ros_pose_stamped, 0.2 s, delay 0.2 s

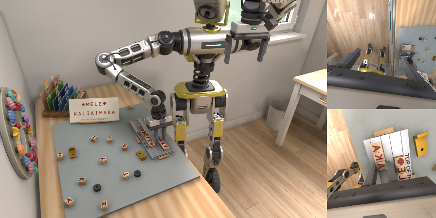R 319 -283 46, 17 5 -98, 29 -96 1, 25. L 442 -14 475, 0 0 -100, 0 -100 0, 110. Base. Camera 1157 -405 766, -83 13 -54, 15 99 0
right_pose: {position: {x: 0.3192, y: -0.2830, z: 0.0458}, orientation: {x: -0.985, y: -0.147, z: -0.088, w: 0.010}}
right_gripper: {position: 0.0250}
left_pose: {position: {x: 0.4420, y: -0.0136, z: 0.4751}, orientation: {x: 1.000, y: 0.000, z: 0.001, w: 0.000}}
left_gripper: {position: 0.1100}
base: {forward: 0.0000, left: 0.0000, turn_left: 0.000}

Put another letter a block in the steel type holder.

right_pose: {position: {x: 0.3202, y: -0.2833, z: 0.0448}, orientation: {x: -0.985, y: -0.147, z: -0.088, w: 0.010}}
right_gripper: {position: 0.0427}
left_pose: {position: {x: 0.4423, y: -0.0137, z: 0.4750}, orientation: {x: 1.000, y: 0.000, z: 0.001, w: 0.000}}
